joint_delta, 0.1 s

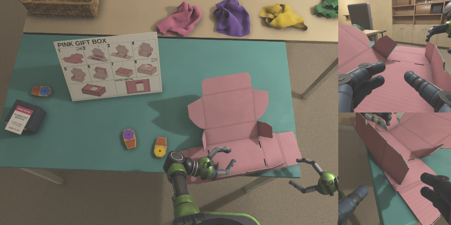R joints 36 -2 68 33 -114 -54, 373 -212 53, 42 81 -40, 89 -28 36, 77, tips 0 -48 145, 12 46 147, -12 46 146. L joints 14 1 53 66 -103 -40, 421 65 73, 48 -87 -15, -88 -46 -12, 28, tips 0 23 146, 12 -22 146, -12 -22 147. Torso joints 774. Base. Camera 131 297 1309, 36 2 -93, 4 -100 0

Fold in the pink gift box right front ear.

R431591375467506435499t500500500i500500500m500500500 L504518447502504439501t500500500i500500500m500500500 T499
